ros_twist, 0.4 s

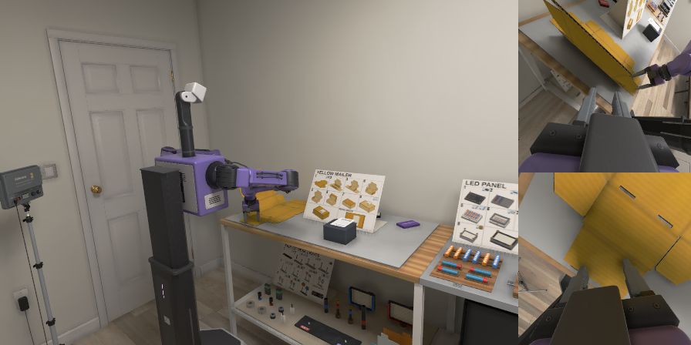R 429 -2 27, 22 22 -95, 71 -71 0, 64. L 587 284 226, 13 -76 -64, -86 -41 31, 32. Base. Camera -808 -1257 655, 71 67 -20, 68 -73 -6

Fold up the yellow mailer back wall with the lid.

right_twist: {linear: {x: 0.000, y: 0.000, z: 0.000}, angular: {x: 0.00, y: 0.00, z: 0.00}}
right_gripper: {position: 0.064}
left_twist: {linear: {x: 0.037, y: -0.045, z: 0.082}, angular: {x: -0.09, y: 0.85, z: 0.81}}
left_gripper: {position: 0.051}
cmd_vel: {linear: {x: 0.000, y: 0.000}, angular: {z: 0.000}}
